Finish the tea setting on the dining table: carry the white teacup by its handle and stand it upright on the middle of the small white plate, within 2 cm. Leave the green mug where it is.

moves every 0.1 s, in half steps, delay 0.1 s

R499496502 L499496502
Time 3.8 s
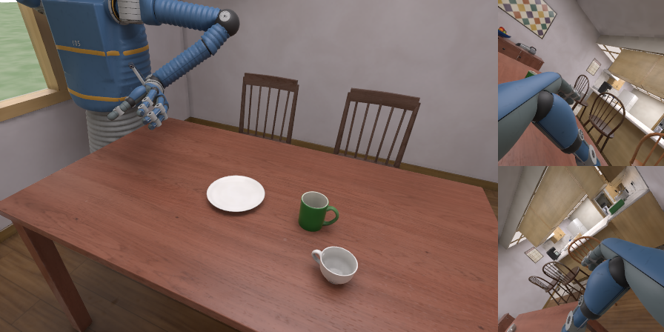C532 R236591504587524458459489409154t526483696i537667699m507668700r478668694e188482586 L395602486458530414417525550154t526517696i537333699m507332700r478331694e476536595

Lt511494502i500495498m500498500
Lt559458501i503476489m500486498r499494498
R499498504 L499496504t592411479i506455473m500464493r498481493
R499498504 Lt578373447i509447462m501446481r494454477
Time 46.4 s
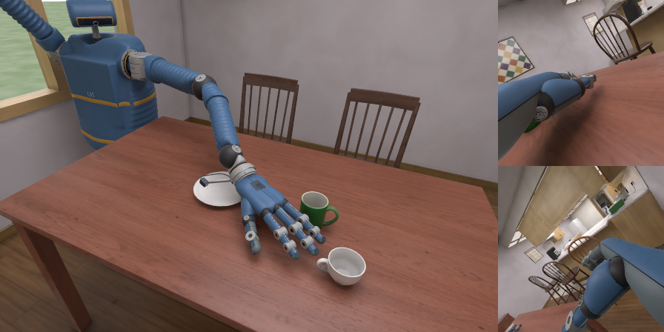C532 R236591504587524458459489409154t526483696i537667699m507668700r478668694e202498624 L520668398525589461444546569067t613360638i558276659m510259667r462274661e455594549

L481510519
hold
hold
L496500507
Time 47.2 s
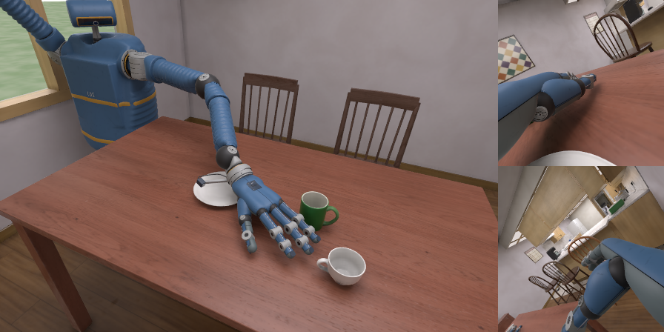C532 R237591504587524458459489409154t526483696i537667699m507668700r478668694e202498624 L517671400524589461443546568067t613360638i558276659m510259668r462274661e457594553

L484488466495504508500
L477484447490506512500
L478482443490506512500e437528428
L483480449489506510500
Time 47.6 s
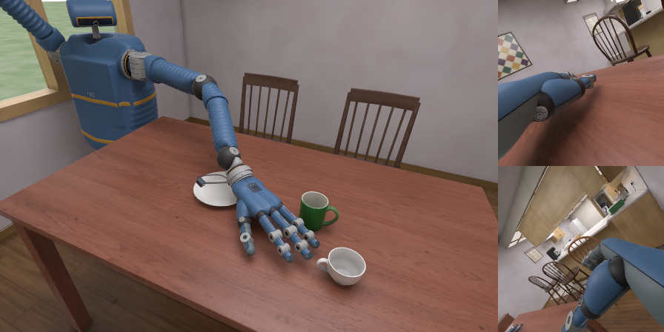C532 R236591504587524457459489410154t526483696i537667699m507668700r478668694e202498624 L515670396519589459442544569067t613360638i558276659m510259668r462274661e454594548

L492482461491504506500
L498484470491502503500
L502486475492500502500
L505488482493500500500
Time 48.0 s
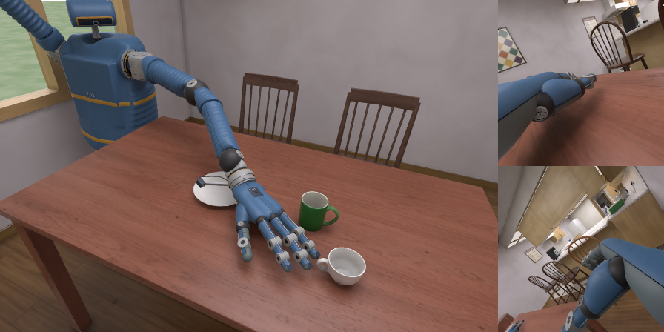C532 R237591504587524458459489409154t526483696i537667699m507668700r478668694e202498624 L513668387512588454442544569067t613360638i558276659m510259668r462274661e445599539

L507492490492498502500
L505488496485494512500
L501480498478490524500
L503472502476488530500
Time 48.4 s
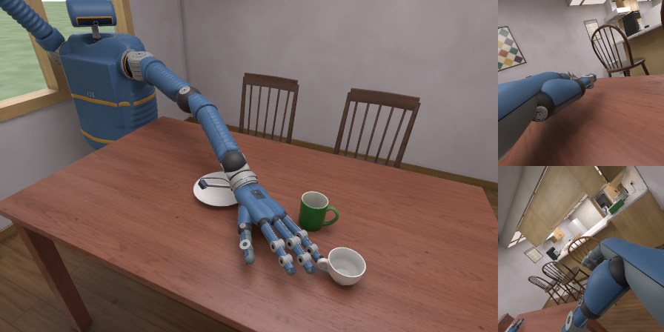C532 R236591504587524457459489410154t526483696i537667699m507668700r478668694e202498624 L514668384510587451441545567067t613360638i558276659m510259668r462274661e440603535

L505466508477488528500
L503464514485490519500
L499470521
L494488532499496504500
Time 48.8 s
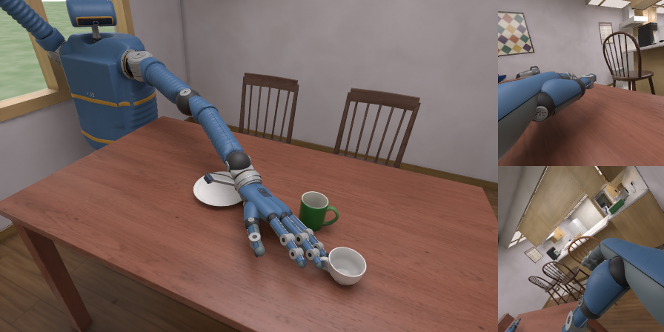C532 R237591504587524458459489409154t526483696i537667699m507668700r478668694e202498624 L515664382501581441430543557067t613360638i558276659m510259668r462274661e440605536

L492498538
L493500541502498504500
L493498541502498504500
L498502544507500497500
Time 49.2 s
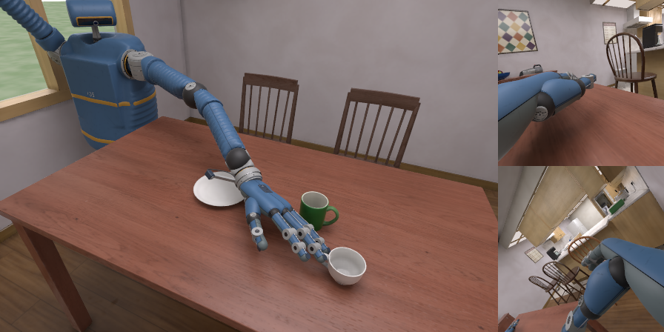C532 R236591504587524458459489409154t526483696i537667699m507668700r478668694e202498624 L515663385501581441428542556067t613360638i558276659m510259667r462274661e447599541

L504506545512502489500
L510512535515504481500
L512516518517508478500
L515518503517508473500
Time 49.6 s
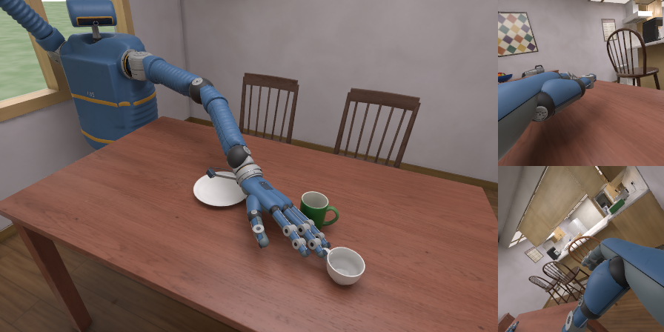C532 R237591504587524458459489409154t526483696i537667699m507668700r478668694e202498624 L518665391506584446431543559067t613360638i558276659m510259667r462274661e451596545

L509516494519510471500
L499512487517510470500
L483506486514510475500
L464502489510508485500
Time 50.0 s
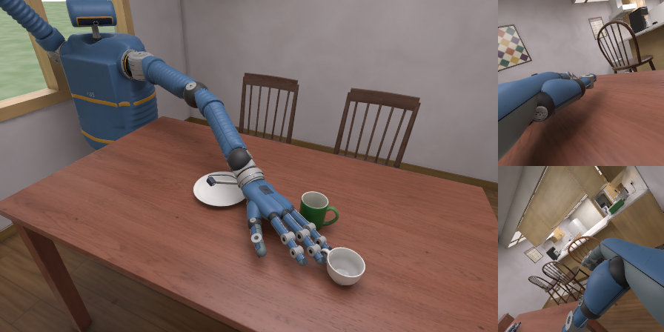C532 R237591504587524458459489409154t526483696i537667699m507668700r478668694e202498624 L521669390515587454442546568067t613360638i558276659m510259668r462274661e444600538

L455494485501504498500
L455486478492500509500
L464484482488498511500
L478488493492498509500
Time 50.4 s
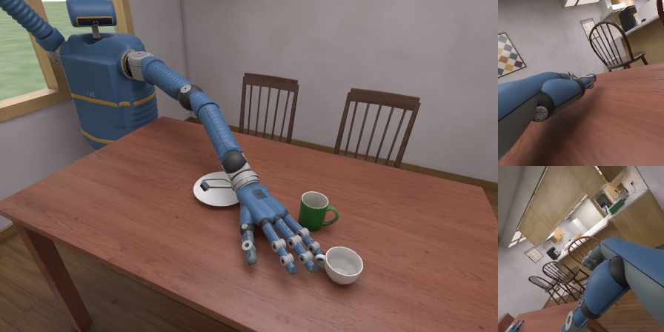C532 R237591504587524458459489409154t526483696i537667699m507668700r478668694e202498624 L516669386516588455445546570067t613360638i558276659m510259668r462274660e442601536

hold
L490492508
L492492509
hold
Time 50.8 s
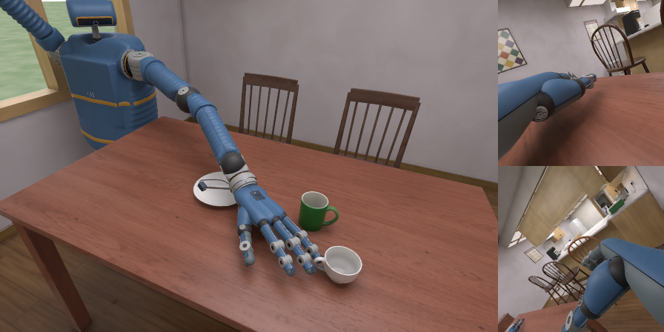C532 R237591504587524458459489409154t526483696i537667699m507668700r478668694e202498624 L514668384513587452442546568067t613360638i558276659m510259668r462274660e440602535

hold
hold
hold
hold
L484486506492498505500
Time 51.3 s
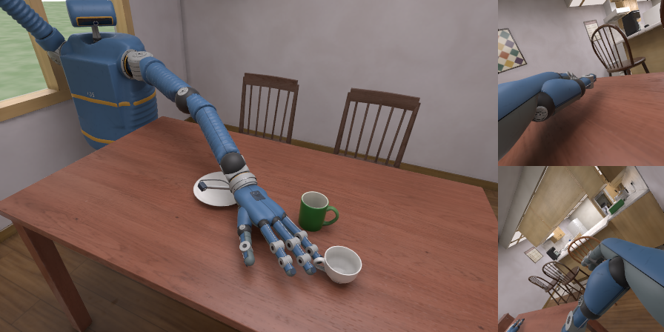C532 R237591504587524458459489409154t526483696i537667699m507668700r478668694e202498624 L514668384513587452442546568067t613360638i558276659m510259668r462273660e439603534

L479484503489496510500
L477476499482492520500
L479472499477490528500
L487468506479490529500
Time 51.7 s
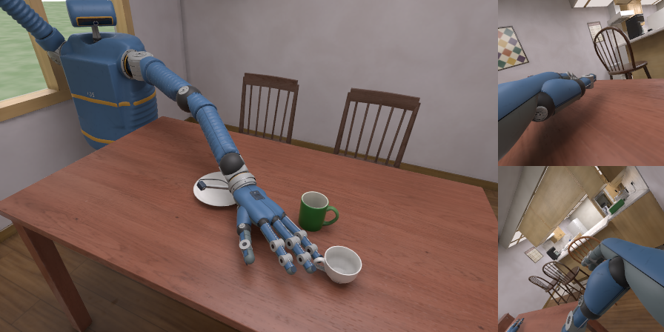C532 R237591504587524458459489409154t526483696i537667699m507668700r478668694e202498624 L512666382508584447437546563067t613360638i558276659m510259668r462273660e441601536

L491472518484492525500e525480521
L495476526488494518500e530476524
L497480534492494516500e536474533
L495484544494494513500e549478546
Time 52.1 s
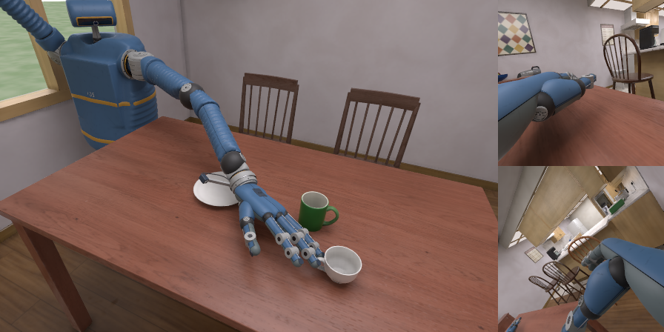C532 R237591504587524458459489409154t526483696i537667699m507668700r478668694e202498624 L512663382500579439429543555067t613360638i558276659m510259668r462273660e445598539

L495486552499494509500e554482557
L493486558501496506500
L495488559503498502500
L503500554509502494500
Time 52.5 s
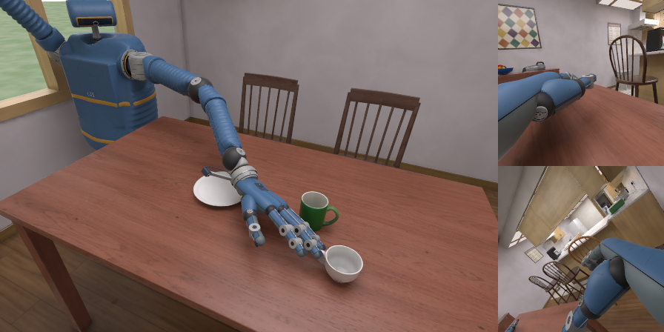C532 R237591504587524458459489409154t526483696i537667699m507668700r478668694e202498624 L512661387499579438425540552067t613360638i558276659m510259668r462273660e452595547

L512516541517506485500
L521532519523510472500
L519534496525514466500
L506532483523514465500
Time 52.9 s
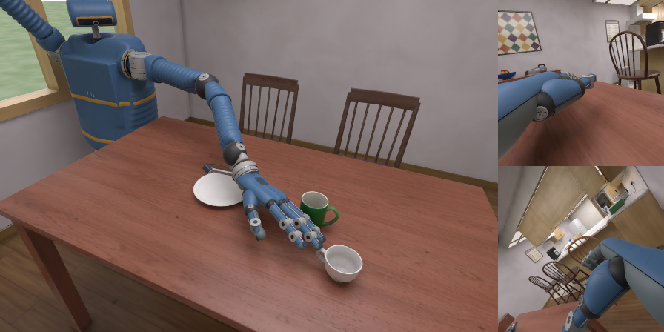C532 R236591504587524458459489409154t526483696i537667699m507668700r478668694e202498624 L515663393504582443429542556068t613360638i558276659m510258667r462273660e456594552

L488520478519512471500
L465504480512508482500
L452492478504506493500
L450486475494502506500
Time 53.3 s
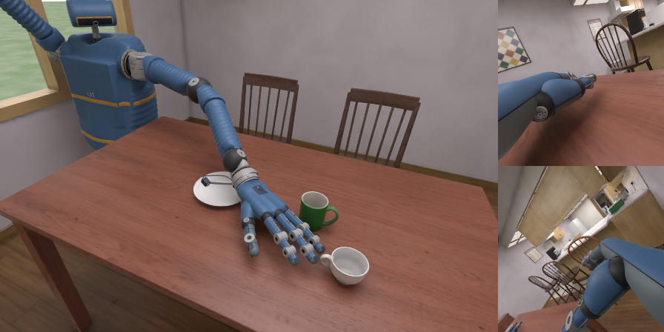C532 R237591504587524458459489409154t526483696i537667699m507668700r478668694e202498624 L516668390514587452441546566067t613360638i558276659m510259667r462273660e449595543

L460482469486498517500
L475478469477494528500
L490470479475490531500
L497470501480490527500
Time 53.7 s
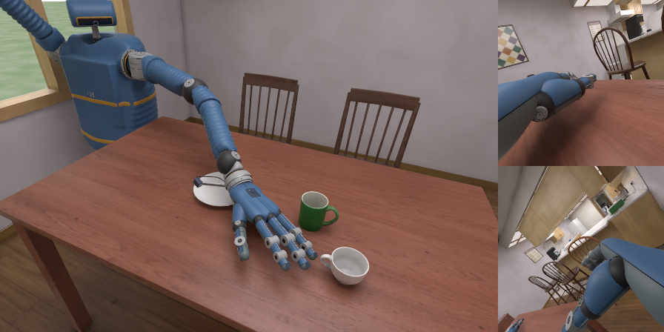C532 R236591504587524457459489410154t526483696i537667699m507668700r478668694e202498624 L509667384508585448438545564067t613360638i558276659m510259668r462273660e445595539

L500472519485490523500
L497474534488492518500
L497476553493492515500
L496478572498492511500
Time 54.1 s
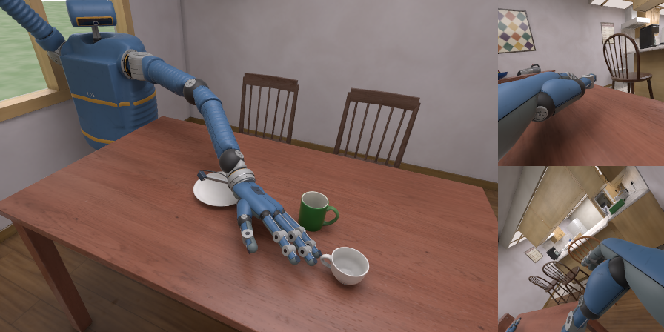C532 R237591504587524458459489409154t526483696i537667699m507668700r478668694e202498624 L509663384499580440428541556067t613360638i558276659m510259668r462274660e448595542

L501488575506496502500
L508504565514504490500
L516524534521510478500
L523538508524514470500
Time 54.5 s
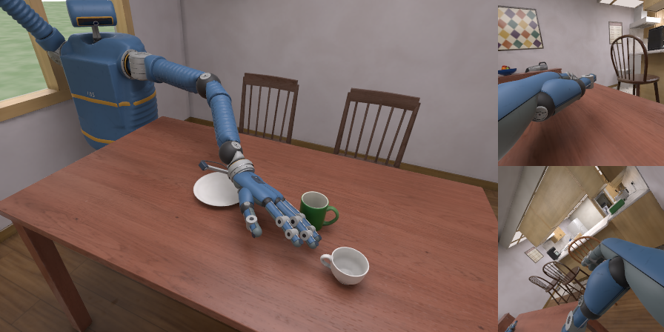C532 R236591504587524458459489409154t526483696i537667699m507668700r478668694e202498624 L511661394502581442426541554067t613360638i558276659m510259668r462273660e459593555

L513534487525514466500
L500524481522514466500
L478510479515512474500
R497496505 L458500480508508484500
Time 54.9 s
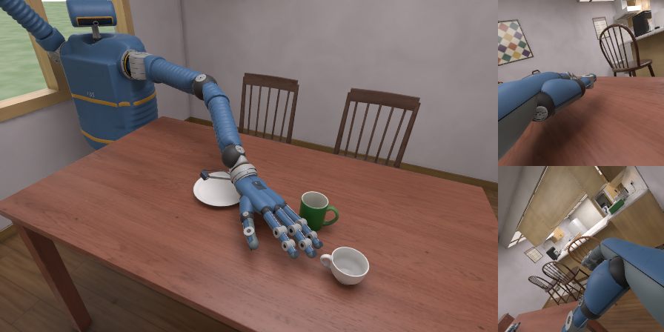C532 R237591504587524458459489409154t526483696i537667699m507668700r478668694e202498624 L514667393512587452439544566067t613360638i558276659m510259668r462273660e453593547

L451492476498504499500
R498496503 L454486468490500512500
L471480467482494524500
L484474470475490531500
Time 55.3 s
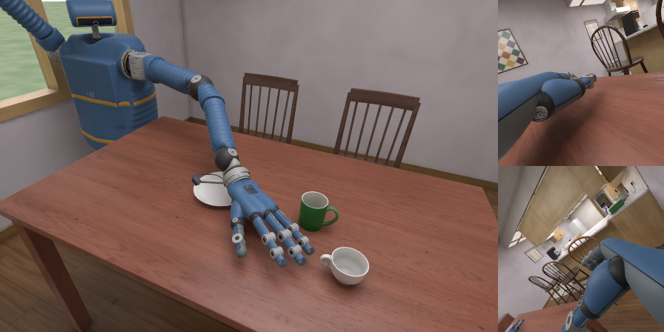C532 R236591504587524458459489409154t526483696i537667699m507668700r478668694e202498624 L508667388512587452441545567067t613360638i558276659m510259668r462273660e451593545

L496468495475488534500
L500464522478486534500
L501466553486488525500
L501474575495492516500
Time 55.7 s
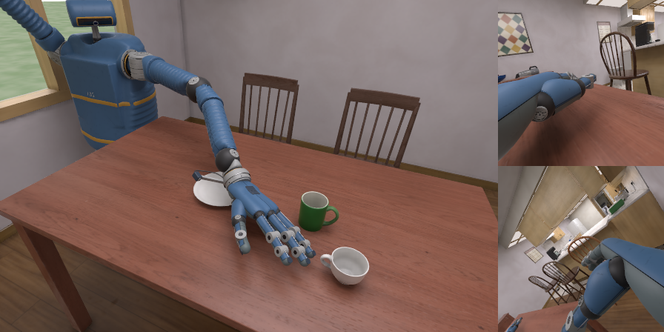C532 R237591504587524458459489409154t526483696i537667699m507668700r478668694e202498624 L506663385500581442430541558067t613360638i558276659m510259668r462273660e450594544

L503490576503498502500
L512508563512504489500
L517524533521510478500
L524534506527512470500
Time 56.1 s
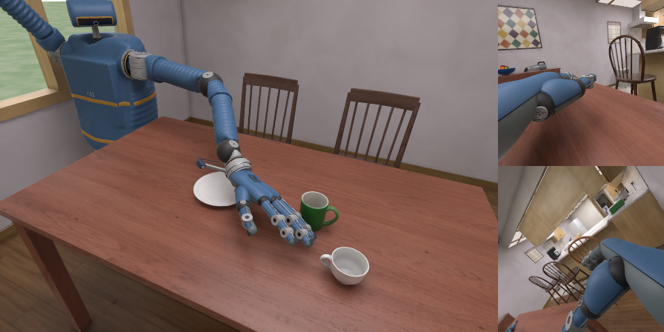C532 R236591504587524458459489409154t526483696i537667699m507668700r478668694e202498624 L508661395501581442427540555067t613360638i558276659m510259668r462273660e461593558

R499498502 L514530485526514467500
L501520479522514466500
L478508479514512475500
L461500479507508485500
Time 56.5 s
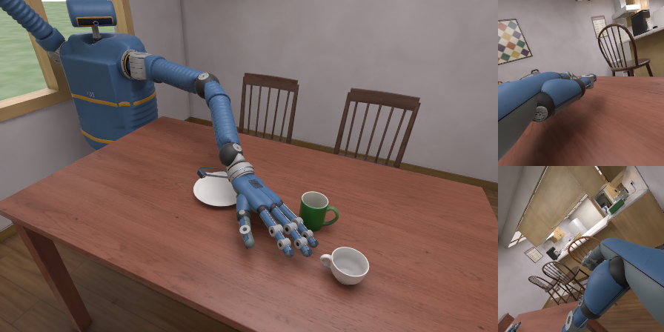C532 R237591504587524458459489409154t526483696i537667699m507668700r478668694e202498624 L511667394510587452437543565067t613360638i558276659m510259668r462273660e456593551

L453492474498504499500
L454486468491500511500
R499498502 L469486475490498512500
L483490486
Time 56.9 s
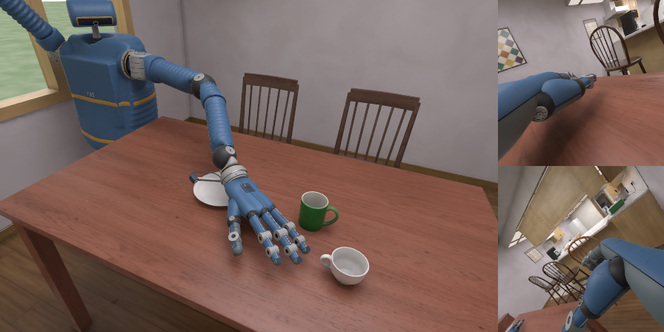C532 R236591504587524458459489409154t526483696i537667699m507668700r478668694e202498624 L505667390511587453441544568067t613360638i558276659m510259668r462273660e453593547

hold
hold
hold
L510500518502498497500
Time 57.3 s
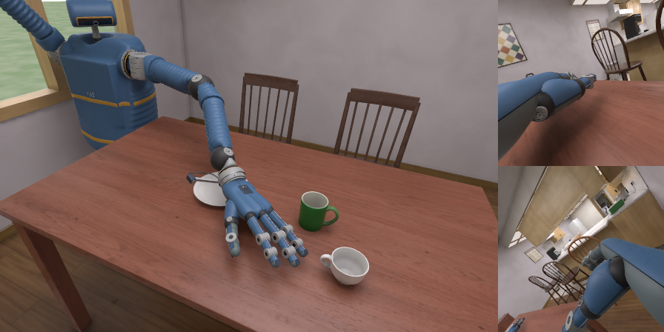C532 R236591504587524458459489409154t526483696i537667699m507668700r478668694e202498624 L503666387508586450439544566067t613360638i558276659m510259668r462273660e452593546

L525508531504496493500
L538514544507494490500
R499496504 L545518548508494488500
L542518546508494488500
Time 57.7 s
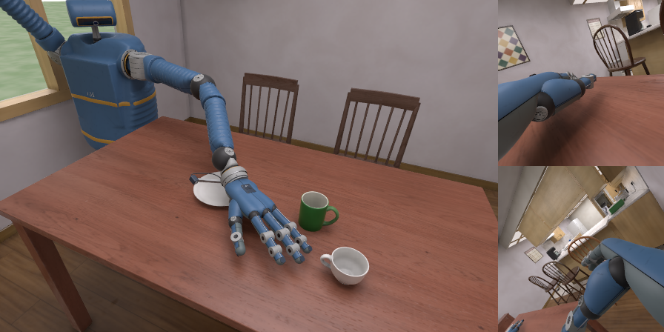C532 R236591504587524458459489409154t526483696i537667699m507668700r478668694e202498624 L508668391513587453439545566067t613360638i558276659m510259668r462273660e453593548

L534514539507494490500
L522508529
hold
L502498508503500499500
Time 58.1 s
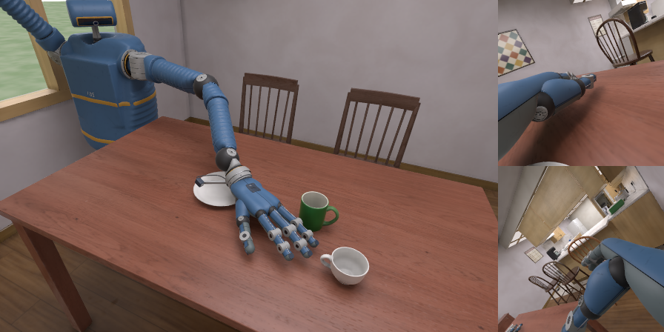C532 R236591504587524458459489409154t526483696i537667699m507668700r478668694e202498624 L514671397519588455440546565067t613360638i558276659m510259668r462273660e455594551

Le487510484
hold
hold
hold
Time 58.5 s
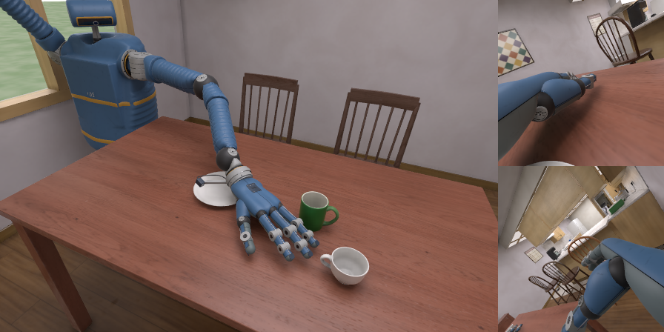C532 R236591504587524458459489409154t526483696i537667699m507668700r478668694e202498624 L514671397519588457440545566067t613360638i558276659m510259668r462273660e456594551

hold
L497494505
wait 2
L509492497502504497500
L521490490507508493500
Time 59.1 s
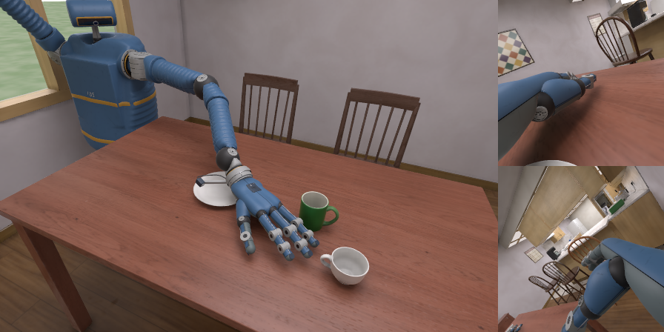C532 R236591504587524458459489409154t526483696i537667699m507668700r478668694e202498624 L514671397519588456440545566067t613360638i558276659m510259668r462273660e456594551

L528488482505510492500
L524488478e444532440
L524488475497502493500
L520492477494500494500
